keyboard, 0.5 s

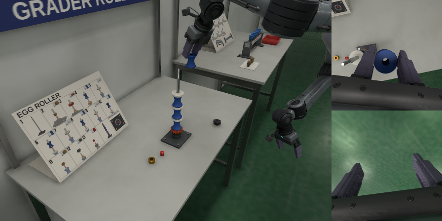R 624 810 880, 40 91 -8, -38 24 89, 94. L 101 325 931, -26 90 35, 80 0 60, 42. Base. Camera 1450, 0 55 84, 100 0 0

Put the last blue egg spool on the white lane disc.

L> a46 r28 s63 q3 x10
